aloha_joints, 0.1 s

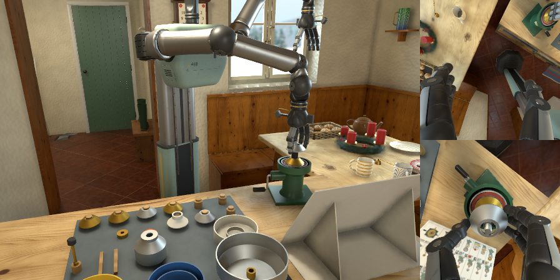R joints 96 -14 -119 53 -67 23 57, 590 85 213, 0 1 -100, -22 97 1, 68, tips 0 -46 145, 23 33 147, 0 40 147, -23 34 146. L joints 9 141 6 115 -78 52 -151, 364 430 566, 0 0 -100, 0 -100 0, 126, tips 0 76 145, 23 -74 147, 0 -74 147, -23 -74 147. Torso joints 922. Base. Camera 1231 -857 607, -74 60 -31, 63 77 -2
[0.155, 2.453, 0.109, 2.009, -1.369, 0.902, -2.627, 1.00, 0.000, 0.076, 0.145, 0.023, -0.074, 0.147, 0.000, -0.074, 0.147, -0.023, -0.074, 0.147, 1.670, -0.238, -2.085, 0.918, -1.178, 0.401, 0.988, 0.54, 0.000, -0.046, 0.145, 0.023, 0.033, 0.147, 0.000, 0.040, 0.147, -0.023, 0.034, 0.146, 0.922, 0.000, 0.000, 0.000]

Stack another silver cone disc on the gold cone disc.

[0.155, 2.453, 0.108, 2.009, -1.369, 0.902, -2.628, 1.00, 0.000, 0.076, 0.145, 0.023, -0.074, 0.147, 0.000, -0.074, 0.147, -0.023, -0.074, 0.147, 1.673, -0.228, -2.080, 0.933, -1.179, 0.395, 0.991, 0.43, 0.000, -0.041, 0.145, 0.023, 0.030, 0.146, 0.000, 0.039, 0.147, -0.023, 0.031, 0.146, 0.922, 0.000, 0.000, 0.000]
